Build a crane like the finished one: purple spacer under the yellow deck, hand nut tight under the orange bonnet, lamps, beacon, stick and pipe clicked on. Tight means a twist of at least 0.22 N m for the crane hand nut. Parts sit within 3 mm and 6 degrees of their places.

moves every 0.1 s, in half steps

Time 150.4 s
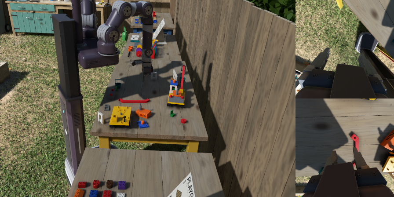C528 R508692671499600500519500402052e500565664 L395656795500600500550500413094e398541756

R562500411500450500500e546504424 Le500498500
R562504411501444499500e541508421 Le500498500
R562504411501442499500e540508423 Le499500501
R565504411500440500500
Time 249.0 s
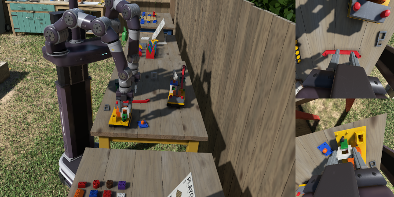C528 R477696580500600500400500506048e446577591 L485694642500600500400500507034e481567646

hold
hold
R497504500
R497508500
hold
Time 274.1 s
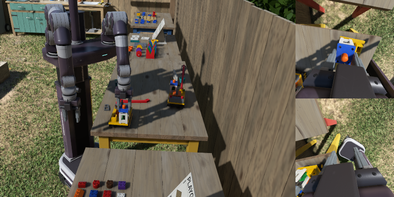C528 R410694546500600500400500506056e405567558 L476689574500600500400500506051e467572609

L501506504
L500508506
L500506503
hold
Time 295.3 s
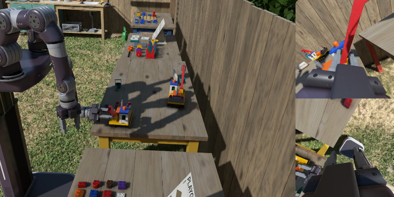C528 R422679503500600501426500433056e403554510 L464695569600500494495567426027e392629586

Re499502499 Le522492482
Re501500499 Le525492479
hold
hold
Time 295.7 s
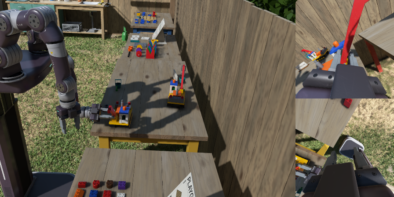C528 R422679503500600501426500433056e403554510 L464695569600501493495567426026e396627582

L491498503
L477498502
L465498503
L456498506
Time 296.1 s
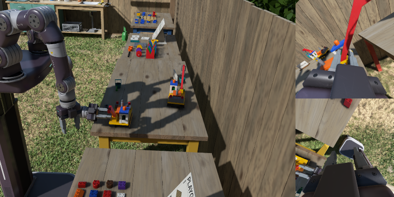C528 R421679503500600501426500433056e403554510 L459695569600501493495567426026e394627581

L455498504
L460498505
L473498503
L499498501
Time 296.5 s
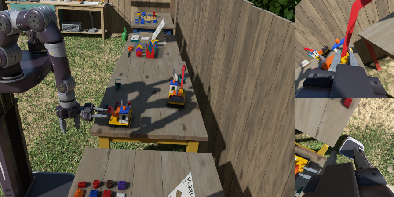C528 R421679503500600501426500433056e403554510 L454695570600501494495567426026e390626579

L497500503
hold
hold
hold
L499498501
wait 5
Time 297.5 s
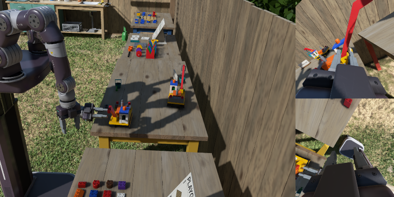C528 R421679503500600501426500433056e403554510 L454695570600500494495567426026e390626579

Le504500493
hold
hold
hold
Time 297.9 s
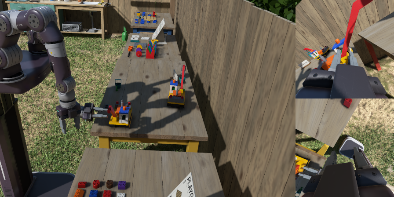C528 R421679503500600501426500433056e403554510 L454694570600500494495567426026e391626578

hold
hold
L498494524
L500490547
L501488559
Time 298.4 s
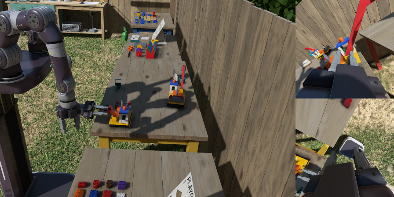C528 R421679503500600501426500433056e403554510 L454693576600501493495567426026e393625581

L501486562500500500500
L501486557505502511500
L500486552513506526500
L501488565521506540500e589416537
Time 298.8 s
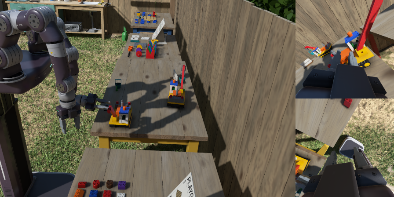C528 R421679503500600501426500433056e403554510 L454691588598515491483571432026e400616589

L500490585527506549500e639412542
L500496599530506549500
L498500609530506546500
L497500610527504540500
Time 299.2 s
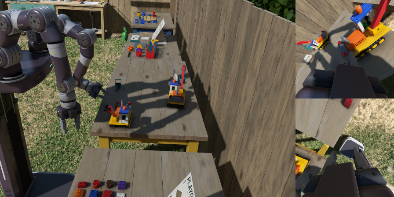C528 R422679503500600501426500433056e403554509 L455690610586550494454572449026e422597607

L495500609526500536500
L497500610524496535500
L500502610524494535500
L500504610520494533500
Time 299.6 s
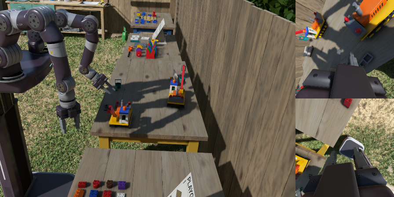C528 R421679503500600501426500433056e403554509 L454691634570571507437566460026e423583629

L498504609515492533500
L498504609512492533500
L498504609510494531500
L497504607509496533500
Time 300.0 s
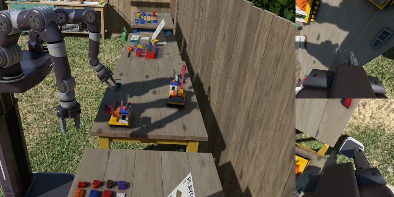C528 R421679503500600500426500433056e403554509 L453692658551585515424552462026e420575646

L497506605505498534500
L498508603500500533500
L499508598498504532500
L499506569498504524500
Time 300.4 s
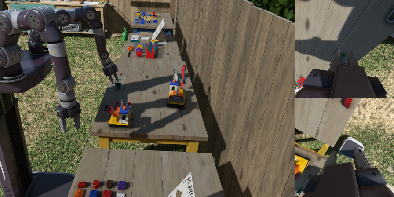C528 R421679503500600500426500433056e403554509 L453694679529595514412532464026e416574659

L499504548501502516500
L496502537500502511500
L501502530497504508500
L503502527494504508500
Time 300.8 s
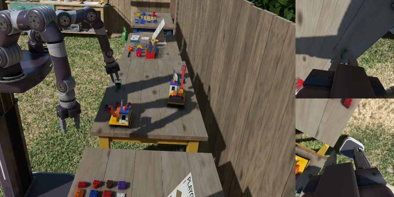C528 R421679503500600500426500433056e403554510 L453696686521597512409524466026e415576663

L499502528494504508500
L495506532495506513500
L494516547491514522500
L493526554486520526500
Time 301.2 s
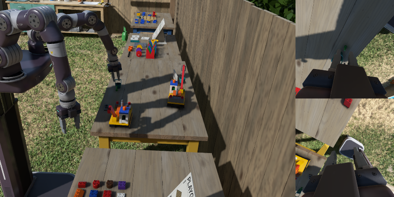C528 R421679503500600500426500433056e403554510 L452698695508600504404509472026e414583668

L495530538489518521500
L494528517494510511500
L496516504
hold
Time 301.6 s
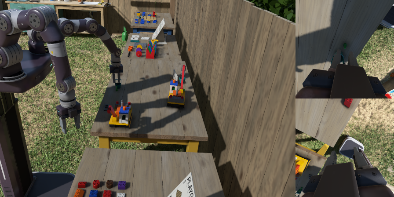C528 R422678503500600500426500433056e403554510 L452704699500600500402500478026e414594672

hold
L497498497500500500500
hold
hold
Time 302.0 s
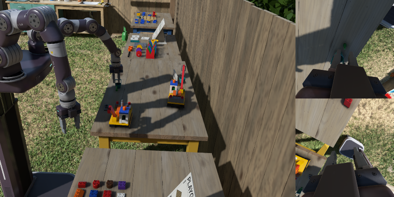C528 R421679503500600500426500433056e403554510 L452704699500600499402500478026e414595672

hold
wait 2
L497496497
L499496496
hold
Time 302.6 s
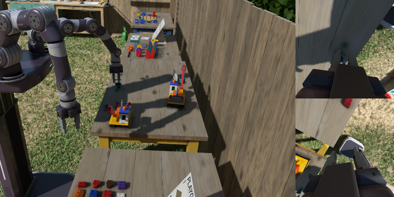C528 R421678503500600500426500433056e403554510 L452703699500600500402500478026e414594671

hold
L499500499
L500516494
L502534490501500501500
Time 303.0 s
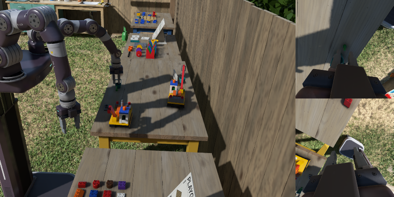C528 R421678503500600500426500433056e403554510 L452706698500600499402500478026e414596671

L500544492
L499546496
L499538499
L499524499
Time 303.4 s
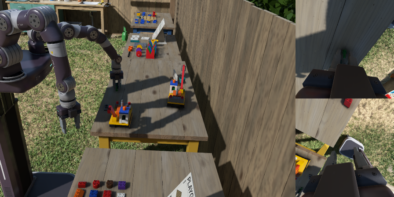C528 R422679503500600500426500433056e403554510 L452716697499600500402499478026e414606670

L499510499
hold
L499498499
L499498499501502499474
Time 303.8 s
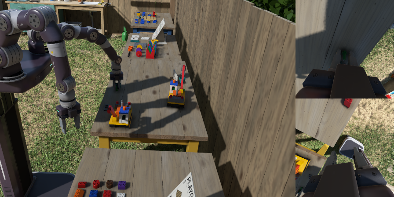C528 R421679503500600500426500433056e403554510 L452717697500600500402500479026e414608670

hold
L499496499500500500500
hold
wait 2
L499478499
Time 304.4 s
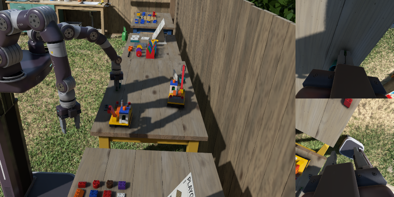C528 R421679503500600500426500433056e403554510 L452717697500600500402500479006e414608670

L499454496
L499434487
L501422475
L507422452
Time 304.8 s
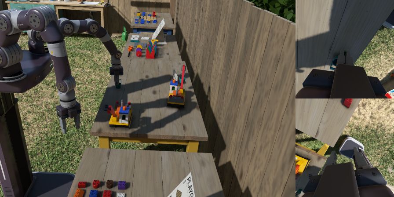C528 R421678503500600500426500433056e403554510 L453704695500600501402501479006e415593669

L512432431
L515442417
L514454410
L512466411
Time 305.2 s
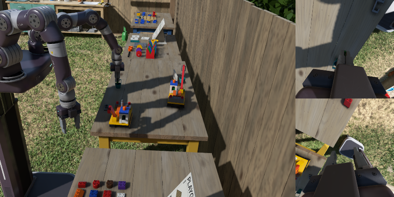C528 R421679503500600500426500433056e403554510 L456691678500600501402500479006e419578659

L512478417
L509492434
L508500454
L504502475
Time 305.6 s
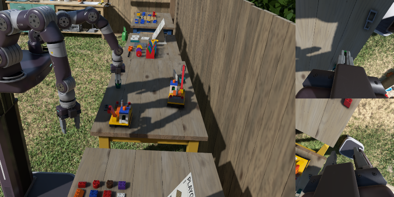C528 R421679503500600500426500433056e403554510 L459689663500600501402500479006e421574650

hold
hold
hold
hold
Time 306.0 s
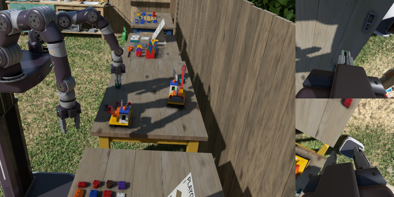C528 R421679503500600500426500433056e403554510 L459689663500600500402500479006e421574649

B500501500
B496508500
B489522499
B482534499
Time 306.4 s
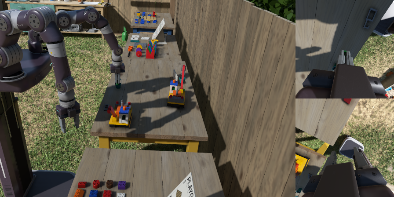C528 R419679508500600501426501433056e401554514 L456689667499600501402500479006e419574654

B480540499
B481538499
L500500500 B485529499
B492514499
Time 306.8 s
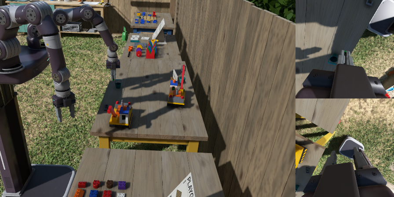C528 R409678526500600500426500433056e393554530 L447690685500600499402500479006e411575670

hold
hold
hold
hold
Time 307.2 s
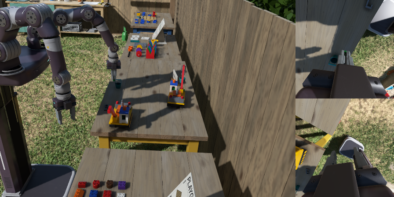C528 R411679522500600501425500433056e392554530 L449689682499600501402500480006e411575670

hold
hold
hold
hold
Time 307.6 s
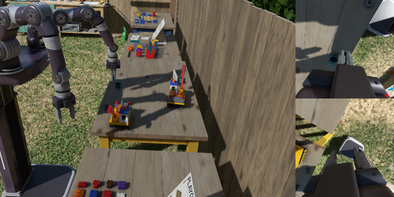C528 R410678524500600500425500433056e392554530 L448689683500600500402500479006e411575670

hold
hold
hold
hold
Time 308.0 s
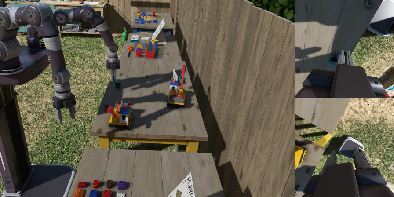C528 R410679524500600500425500433056e392554530 L448689683500600500402500480006e411575670

hold
hold
L499478499
L499458499500498497500
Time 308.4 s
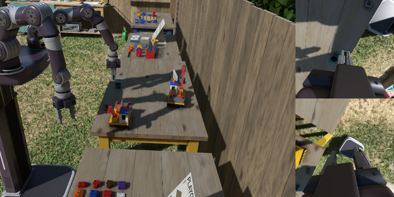C528 R410679524500600500425500433056e392554530 L449686683500600500402500479006e411573670

L496454493502490490500
L493462487505484482500
L494474479505482476500
L492486471502482476500
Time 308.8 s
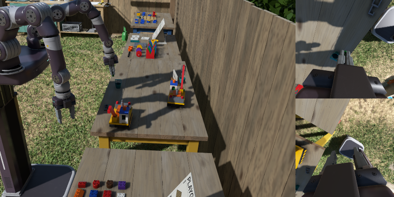C528 R410679524500600500425500433056e392554530 L448680679515599504406515468006e407563667

L491490473502482476500
L488490473504482475500
L482492449500482465500
R499498501500498500478 L472492424493480452500
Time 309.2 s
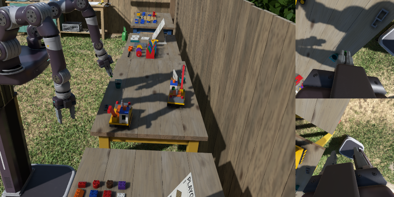C528 R410679524500600500426500433055e392554530 L445678670537592509418537455006e404558662

R498492513503486500500 L467494407487482446500
R498486527504470502500 L464496407485486449500
R500486544507454502500 L464500407479492451500
R500490555511442503500 L464504407474500455500
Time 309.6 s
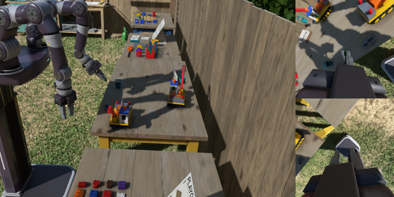C528 R410676531498600504446502416034e392552534 L437678649568573503441557442006e405565650

R501494557513434502500 L460506405471510464500
R501496557514430500500 L458508403468518472500
R498496554516430499500 L453514398465530486500
R499496551516430496500 L452518397463542502500
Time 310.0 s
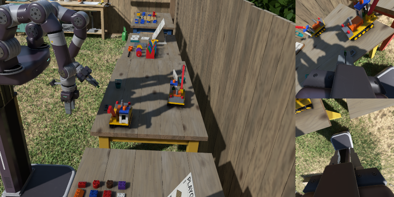C528 R411676543493599512496511401034e392553540 L428680627576560475440550438006e407580642

R500498550516430496500 L452520400461546512500
R501498551517430498500 L450524404460546516500
R500498550517430495500 L452524411460546521500
R500500550520432492500 L453524415460548524500e549550523
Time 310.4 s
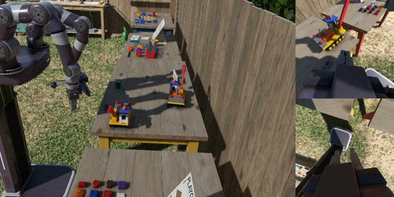C528 R411676554488598518547522415034e391555545 L418685607554554435416524451006e408588645

R501500548521432491500e501510507 L457524425462546527500e562556516
R501500548521432491500 L461528432462544530500
R500502550520434489500 L466528447467542532500
R497502552522434488500 L471526461474540530500
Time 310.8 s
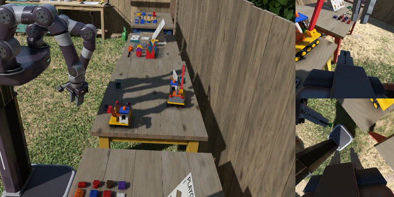C528 R411676565483595526584528454034e392558549 L410690593517541411403492477006e417599646

R497504555523434487500 L478524474481532523500
R498508557524436485500 L486520483488524517500
R497520555520444486500 L495510491494514508500
R494532549517456489500
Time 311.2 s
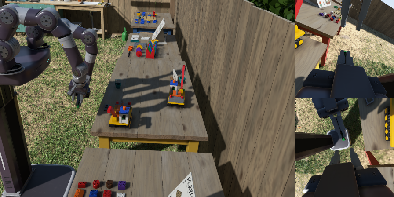C528 R411680577479592532597522500034e393563555 L407693589499534406402480493006e418606645

R491540534510476493500 L499500501
R488540519504492496500
R491524508
R497506503
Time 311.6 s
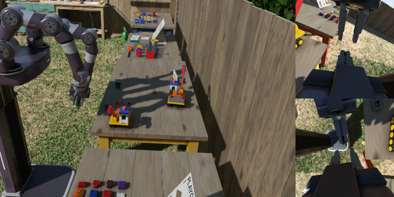C528 R410687581478592533598520508034e395570558 L407694590499535406402480493006e418606645

hold
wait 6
R496498501
hold
hold
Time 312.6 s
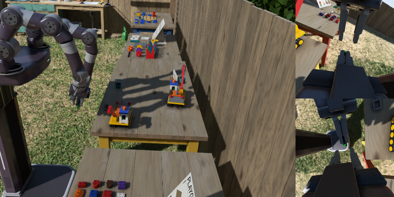C528 R409687581479592534598520508034e395570558 L407694590499535406402480493006e418606645

hold
R498510504
R496522507
R494524508500502500500
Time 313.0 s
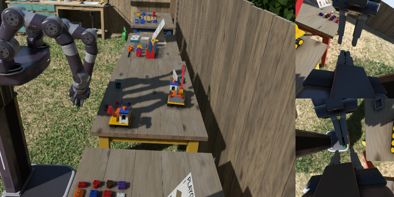C528 R409690582478592534598520508034e395572559 L407694590499535406402480493006e418606645

R494520508500502500500
R493518507
R494514505
R494514505
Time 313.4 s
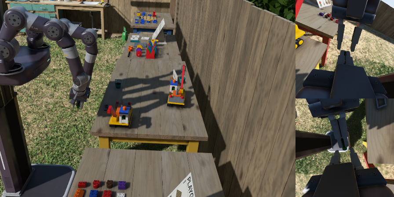C528 R408694584478592534598521507034e396576560 L407694590499535406402480493006e418606645

R494516505
R494516505
R494514505
hold
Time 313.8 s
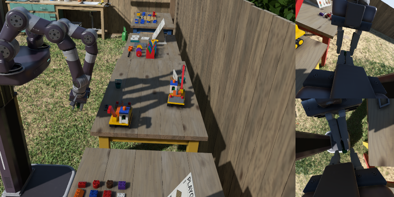C528 R407698585478592534598520507034e396579561 L407694590499535406402480493006e418606645

hold
hold
R497500500500500500466
hold
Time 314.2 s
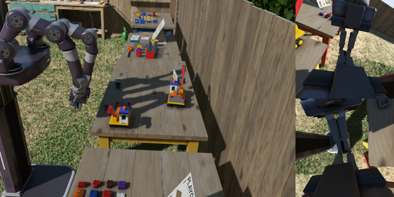C528 R407698585479592534598520507015e396580561 L407694590499535406402480493006e418606645

hold
hold
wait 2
L500500500500498500524
hold
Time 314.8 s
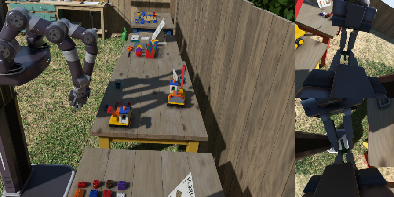C528 R407698585478592534598520507014e397580561 L408694590500535406402480493030e418606645

L497498500
hold
L498496507
L499490520
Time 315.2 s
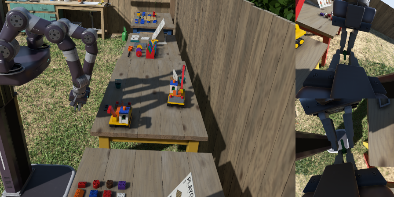C528 R407698585478592534598520507014e397580561 L408693591500535406402480492030e418606646

L498486532
L497484541
L499484540
L499486531
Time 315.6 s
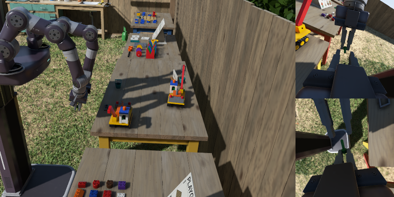C528 R407698585478592534598520507014e397580561 L407690599500535406402480492030e417603655

R499498499 L499490520
L498496507
L499498501
hold
hold
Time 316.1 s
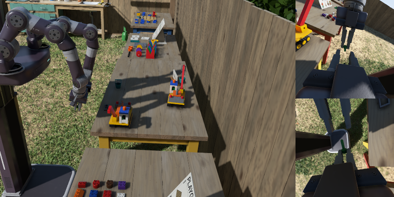C528 R407698585478592534598520507014e397580561 L408689601500535406402480493030e416601659

hold
R499478499 L504494504507490493500
R503460497496506501500 L512490510515480486500
R519466493486522505500 L521486519523472481500
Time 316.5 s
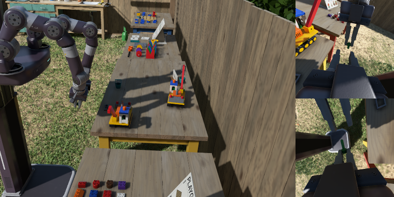C528 R408692585479592532598521502014e396575561 L410688603512541410403488481030e416598659

R536482491477540508500 L529482525530464477500
R546494487469552508500 L539482529536462474500
R549500484467558506500 L546482534540462473500
R546504484467560503500 L548482540545464474500
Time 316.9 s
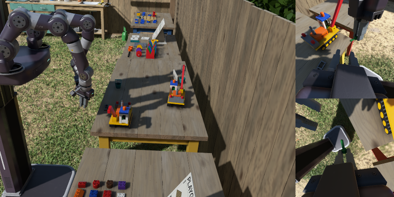C528 R419692582484597518589522459014e400572564 L419684610545558432412516455030e414587654

R541506486466560502500 L547482544546464476500
R539506486468562498500 L542482548547462477500
R539508486469562496500 L535482555547460483500
R539510486469562493500 L522484561547466497500
